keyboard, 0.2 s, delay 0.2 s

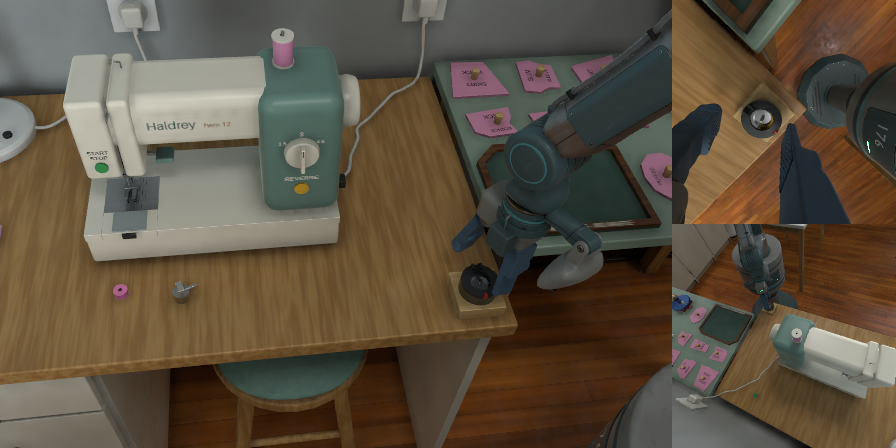R 267 752 526, 1 100 -5, 56 -4 -83, 72. Camera 833, 3 77 64, 100 -4 0

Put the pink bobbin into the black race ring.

> r1
